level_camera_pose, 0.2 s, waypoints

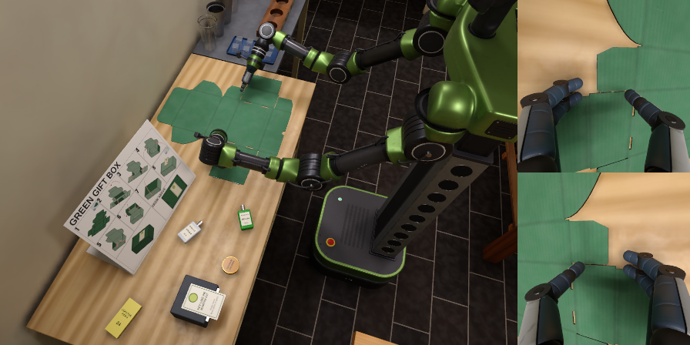R -30 1198 1199, -36 92 -17, 20 26 94, 55, tips 0 -36 146, 12 36 146, -12 36 147. L -140 1198 838, -16 93 33, 35 -26 90, 60, tips 0 39 145, 12 -38 146, -12 -39 147. Base. Camera 2089, 2 85 52, 100 -3 0
R492800550464592483520526594055t500500500i500500500m500500500 L465800460484593533535474590060t500500500i500500500m500500500 B500500500

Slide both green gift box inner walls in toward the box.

R504800546465592482521526594056m500502501 L476800456485593534535473590061t500501500m500498500
